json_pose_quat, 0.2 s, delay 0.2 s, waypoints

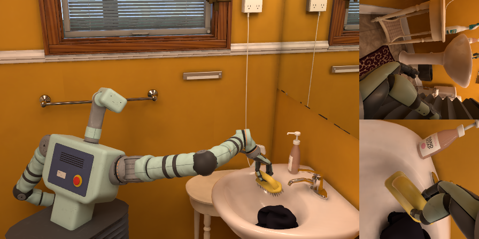R 512 -628 881, -27 -20 -94, 76 -65 -8, 2, tips 12 31 103, 17 46 104, 3 45 104. L 258 44 605, -29 -86 41, -61 50 61, 81, tips 13 10 103, 18 -89 104, 3 -90 105. Camera -946 -1186 1700, 78 53 -34, 56 -83 0
{"right": {"position": [0.512, -0.628, 0.881], "rotation": [0.035, 0.893, 0.417, -0.166], "gripper": 0.002, "thumb": [0.012, 0.031, 0.103], "index": [0.017, 0.046, 0.104], "middle": [0.003, 0.045, 0.104]}, "left": {"position": [0.258, 0.044, 0.605], "rotation": [0.812, 0.455, -0.299, 0.209], "gripper": 0.081, "thumb": [0.013, 0.010, 0.103], "index": [0.018, -0.089, 0.104], "middle": [0.003, -0.090, 0.105]}}

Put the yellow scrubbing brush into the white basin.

{"right": {"position": [0.508, -0.638, 0.830], "rotation": [0.038, 0.894, 0.415, -0.164], "gripper": 0.000, "thumb": [0.014, 0.040, 0.100], "index": [0.017, 0.040, 0.101], "middle": [0.003, 0.043, 0.103]}, "left": {"position": [0.257, 0.044, 0.605], "rotation": [0.812, 0.456, -0.299, 0.211], "middle": [0.003, -0.089, 0.105]}}
